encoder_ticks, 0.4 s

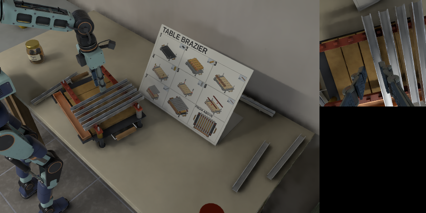R joints 104 43 69 103 -43 61 -11, 323 -396 158, 8 -1 -100, -18 -98 0, 32. Torso joints 416. Base. Camera -168 -1172 963, 51 47 -72, 68 -73 1
3229,2538,2827,3220,1558,2746,1928,32,416,0,0,2048

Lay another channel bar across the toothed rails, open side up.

3152,2524,2849,3224,1563,2774,1967,45,415,0,0,2048
